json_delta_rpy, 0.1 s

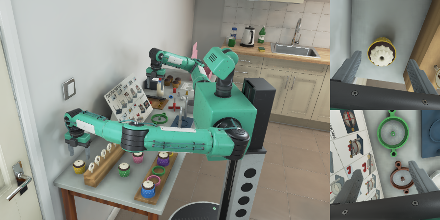R 328 -469 243, 1 0 -100, -92 40 -1, 77. L 733 15 95, 0 1 -100, -92 40 1, 77. Camera 483 1141 930, -12 -88 -47, -99 12 4

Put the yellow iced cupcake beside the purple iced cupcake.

{"left": {"position": {"x": 3.9, "y": 3.3, "z": -2.9}}}
